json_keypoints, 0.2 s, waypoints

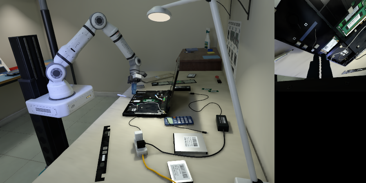R 444 262 58, 11 -55 -83, 82 -42 39, 4. Base. Camera 962 -798 505, -39 85 -35, 92 39 -9
{"arm": {"points": [430.7, 327.8, 157.8, 433.9, 266.6, 53.9, 453.5, 256.7, 63.1]}, "base": [0.0, 0.0, 0.000]}

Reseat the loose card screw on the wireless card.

{"arm": {"points": [456.5, 304.4, 165.8, 446.2, 258.0, 54.9, 465.1, 241.6, 63.1]}, "base": [0.1, 0.0, 0.000]}
